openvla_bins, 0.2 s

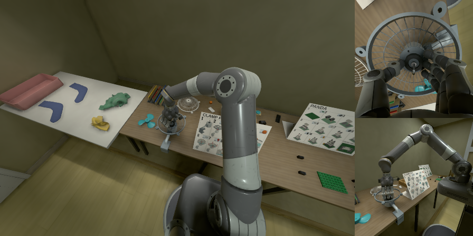R -45 34 897, 0 61 79, -73 54 -42, 45, tips 0 -35 176, 30 32 178, 0 33 179, -30 33 178. Base. Camera 852, 0 -61 -79

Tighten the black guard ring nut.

128 128 128 128 178 193 50 128 130 127 128 128 127 128 129 128 128 130 128 128 128 128
